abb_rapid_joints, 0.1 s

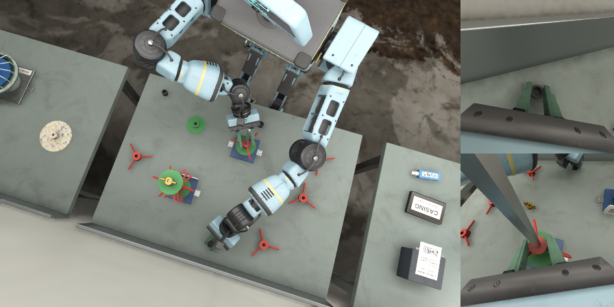R joints 129 8 -109 120 40 -59 89, 429 116 898, 50 50 -70, 71 -71 0, 35. L joints 98 16 -64 41 56 -42 8, 818 199 821, 68 -18 -71, -26 -97 -1, 23. Torso joints 373. Camera 686 201 1960, -18 -11 -98, -53 85 0
T_ROB_R: MoveAbsJ [129.3,7.6,-109.1,120.3,40.5,-59.2,88.6], vmax, fine, tool0;
T_ROB_R: g_MoveTo 35.1;
T_ROB_L: MoveAbsJ [98.5,16.3,-64.1,40.7,56.1,-42.2,8.1], vmax, fine, tool0;
T_ROB_L: g_MoveTo 22.6;
Set_torso [372.8];

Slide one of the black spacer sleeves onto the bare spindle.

T_ROB_R: MoveAbsJ [129.1,7.6,-109.2,120.3,40.2,-59.2,88.6], vmax, fine, tool0;
T_ROB_R: g_MoveTo 0.0;
T_ROB_L: MoveAbsJ [98.5,16.2,-64.1,40.5,56.2,-42.2,8.0], vmax, fine, tool0;
T_ROB_L: g_MoveTo 0.0;
